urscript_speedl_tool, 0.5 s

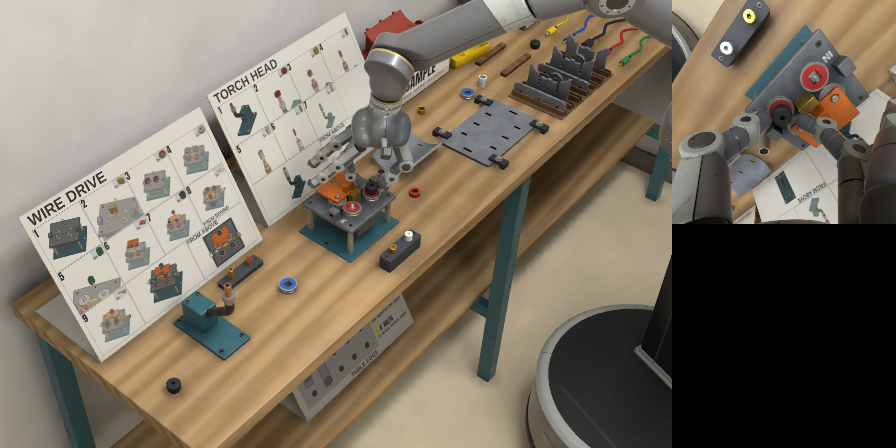R 75 1232 1477, -11 99 1, -99 -11 -1, 28, tips 0 -27 176, 30 115 165, 0 24 178, -30 116 164. Base. Camera 2221, 0 68 74, 100 0 0

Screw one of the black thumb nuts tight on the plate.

speedl(in_tool([-0.001, 0.001, 0.000, -0.01, 0.21, -1.94]), a=5)
rq_move(207)
set_thumb([0.000, 0.000, 0.000])
set_index([0.000, 0.007, -0.005])
set_middle([0.000, 0.000, 0.000])
set_ring([0.000, 0.007, -0.005])
set_base([0.000, 0.000, 0.000])
